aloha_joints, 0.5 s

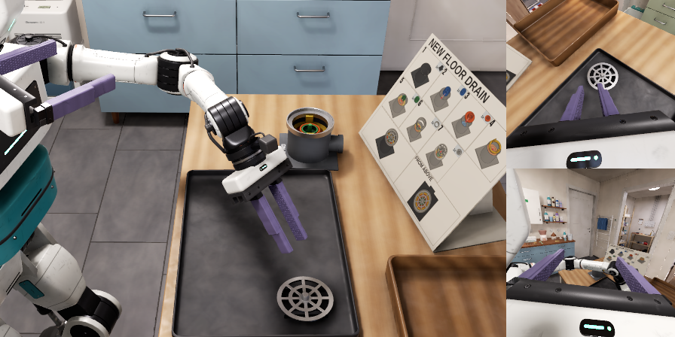R joints 78 46 -15 139 -88 64 40, 318 -38 443, 44 90 -7, 89 -44 -7, 128. L joints 83 18 -72 77 -119 70 31, 664 8 95, 54 -29 -79, -46 -89 0, 34. Torso joints 300. Camera 770 -817 939, -17 76 -63, 98 22 1
[1.444, 0.309, -1.261, 1.348, -2.077, 1.230, 0.535, 0.26, 1.368, 0.809, -0.266, 2.423, -1.543, 1.123, 0.694, 1.00, 0.300]

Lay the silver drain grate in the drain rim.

[1.436, 0.207, -1.272, 1.245, -2.065, 1.173, 0.451, 0.26, 1.367, 0.809, -0.266, 2.423, -1.542, 1.122, 0.693, 1.00, 0.300]
